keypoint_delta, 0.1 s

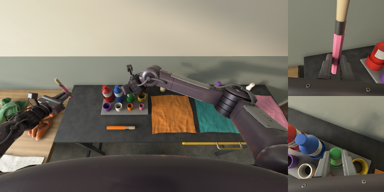R -79 587 426, -27 82 50, 88 0 47, 22. L -419 574 379, 32 34 88, 94 0 -34, 15. Base. Head 0 57. Camera 1568, 0 84 54, 100 0 0

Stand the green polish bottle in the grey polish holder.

R500500500482499490518499509 L500500500495500502505500498 B500500500 E500500
